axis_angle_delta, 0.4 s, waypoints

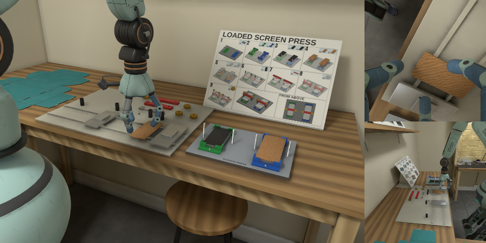R 356 -68 59, 0 0 -100, 100 1 0, 66, tips 0 -41 147, 36 21 146, -35 20 147. Base. Camera -289 -496 424, 83 37 -42, 42 -91 3

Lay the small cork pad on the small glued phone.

position: 0.1 0.1 -3.7; rotation: 1.00 0.08 -0.04 0.2; gripper: 6.7; thumb: 0.0 0.0 0.0; index: 0.0 0.0 0.0; middle: 0.0 0.0 0.0
base: 0.0 0.0 0.0
